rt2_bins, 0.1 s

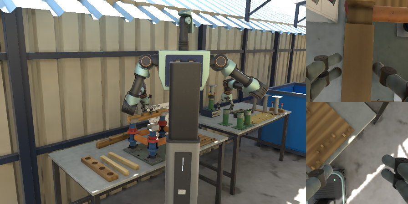R 420 -389 319, 29 0 -96, 0 -100 0, 73, tips 0 -46 145, 12 45 147, -12 45 147. L 399 238 284, 23 -25 -94, -73 -68 0, 45, tips 0 31 145, 12 -31 147, -12 -31 147. Base. Camera -1622 149 827, 98 2 -22, 3 -100 1

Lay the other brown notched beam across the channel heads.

0 128 128 128 128 128 128 107 128 128 128 128 128 128 128 128 128 129 133 138 128 128 130 143 128 128 128 128 128 128 128 128 128 128 128 128
